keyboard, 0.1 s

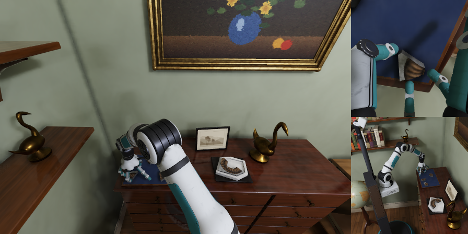R -256 777 533, 0 100 0, -66 0 -75, 71, tips 0 -43 147, 113 -37 129, 25 35 147, -26 35 147, -113 -37 129. Base. Camera 813, 0 56 83, 100 0 0

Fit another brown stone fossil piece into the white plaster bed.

> f2 x8 thumb 0 1 0 middle -1 -1 0 ring 1 -1 0
